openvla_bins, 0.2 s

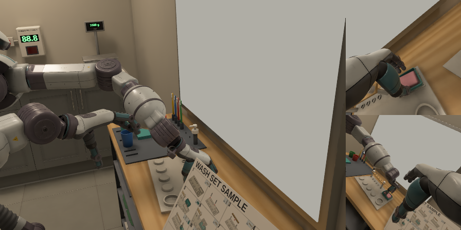R -167 89 941, 39 69 61, 64 -68 36, 119, tips 21 -14 152, 30 130 154, 6 130 154. L 101 262 1235, 5 93 38, -98 12 -17, 59, tips 22 -18 153, 34 -97 155, 10 -97 154. Base. Camera 762, -5 -93 -36

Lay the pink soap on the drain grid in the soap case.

128 128 128 128 128 128 255 128 128 128 128 128 128 128 128 128 126 113 124 128 128 128 125 128 128 128 128 128 128 128 128 128 128 128 128
